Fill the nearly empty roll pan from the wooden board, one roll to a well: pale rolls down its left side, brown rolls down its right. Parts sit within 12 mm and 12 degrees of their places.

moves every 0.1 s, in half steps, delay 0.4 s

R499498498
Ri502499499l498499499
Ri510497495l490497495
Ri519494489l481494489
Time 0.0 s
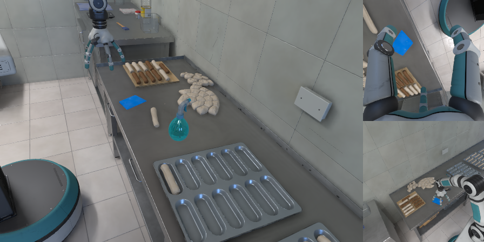C536 R420625525500600500441500581158t500410647i585472647m553573647r447573647l415472647e345499497

Ri518494489l482494489
Ri516495489l484495489
Ri512496490l488496490
Rl493498494
Rl495499496
Ri502500499
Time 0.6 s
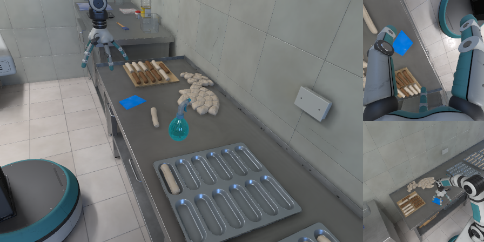C536 R420625525500600500441500581158t500410647i603467637m553573647r447573647l397467637e345499497

B503500499
B509499495
B519498490
B529496485
B537495481
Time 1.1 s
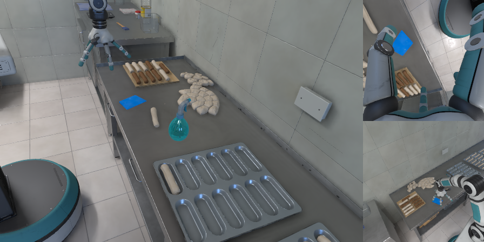C536 R420625525500600500441500581158t500410647i613464629m553573647r447573647l387464629e345499497

B542495478
B547495476
B550494474
B550493474
B548493474
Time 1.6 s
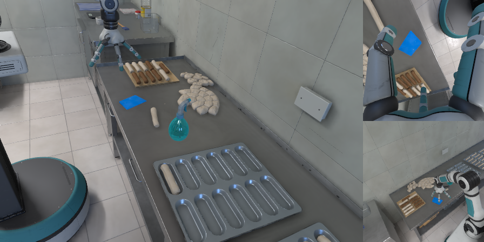C536 R434625525500600500445500584158t500410647i613464629m553573647r447573647l387464629e356499500

B545494476
Ri500499500 B541495479
B534496482
B526497486
B517498491
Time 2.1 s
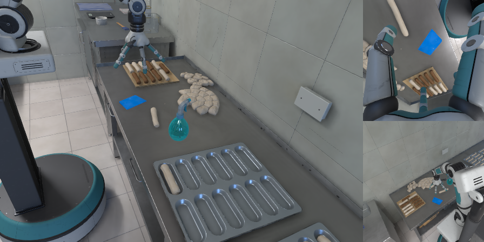C536 R464625524500600500454500589158t500410647i613464629m553573647r447573647l387464629e386499508

hold
hold
hold
hold
hold
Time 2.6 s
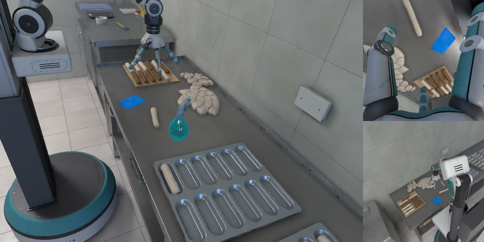C536 R477625522500600500458500591158t500410647i613463629m553573647r447573647l387464629e398499510

hold
hold
hold
R493502511500506500500t500501500m499499500r501499500
R487508526500512500500t500505500m497496500r503496500
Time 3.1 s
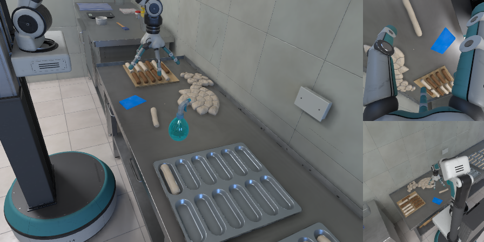C536 R477625523500600500458500591158t500410647i613463629m553573647r447573647l387464629e398499510

R480514540500518500500t500508500m495494500r505494500
R475518552500522500500t500510500m494492500r506492500
R470522565500528500500t500510500m494492500r506492500
R465526574500534500500t500508500m494491500r506491500
R462528581502536499500t500506500m494491500r506491500
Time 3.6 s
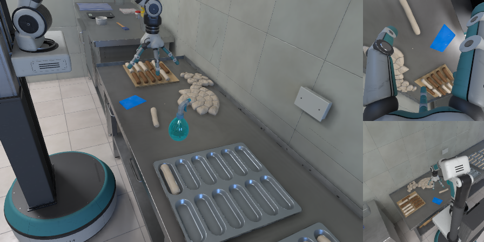C536 R475627528500600500465500594154t500415647i613463629m550569647r450569647l387464629e398499512

R461528585502538499500t500505500m494491500r506491500
R460530587502540500500t500506500m494491500r506491500
R460530587500540500500t500507500m494491500r506491500
R461530585500538500500t500508500m493491500r507491500
R461530585502538500500t500508500m493491500r507491500
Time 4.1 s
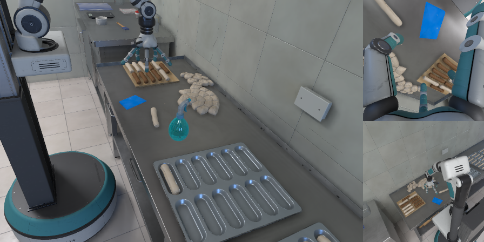C536 R467633546500600500492500600127t500427647i613463629m541557647r458557647l387464629e398500517

R461530585502540500500t500508500m493491500r507491500
R461528585502540500500t500508500m493491500r507491500
R461528585502540500500t500508500m493490500r507490500
R461530585502538500500t500509500m493490500r507490500
R461530585502538500500t500510500m493490500r507490500
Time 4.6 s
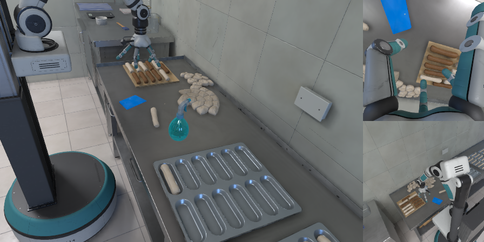C536 R455643572500600499532501595095t500439647i613463629m531543647r469543647l387464629e400505532

R461528585502540499500t500510500m493490500r507490500
R460528587502540499500t500511500m493490500r507490500
R461528585502538500500t500511499m493490499r507490499
R462528581502538500500t500511499m496495499r504495499
R464526578502536500500t500511500m497496500r503496500
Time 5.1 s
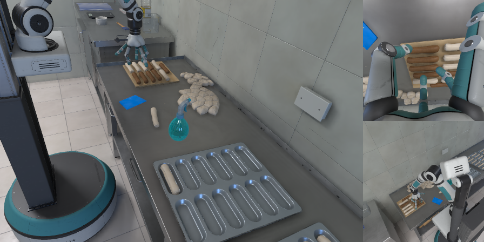C536 R445651595500600499563501577064t500453647i613463629m521529647r479529647l387464629e400512546

R469522569502530500500t500512500
R474518557502526500500t500506500m499499500r501499500
R480514540502520500500t500507497i499501501m495493497r505493497l502500502
R485510527500514500500t500501500i500501500m500499499r500499499l500499500
R492504515500508500500t500502500m500499500r500499500
